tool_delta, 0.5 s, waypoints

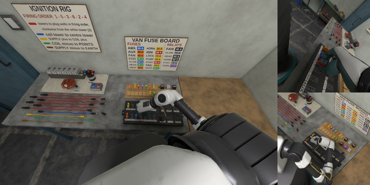R 23 652 282, -2 100 0, -100 -2 5, 11, tips 15 32 124, 23 57 124, 6 59 124, -10 40 66, -22 39 59. Base. Head -25 55. Camera 720, 0 82 57, 100 0 0

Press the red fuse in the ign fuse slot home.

R498498492502500500509t500500500i502511504m501508504r500500500l500500500 B500500500
